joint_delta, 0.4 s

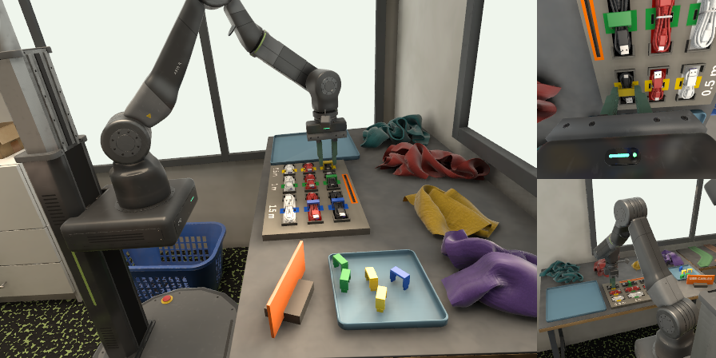R joints -20 48 81 0 51 109, 587 119 40, 0 0 -100, -100 -1 0, 28. Torso joints 422. Base. Camera 510 -841 433, -10 90 -41, 99 6 -11

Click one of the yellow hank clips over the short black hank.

R500500498499503500511 B500500500
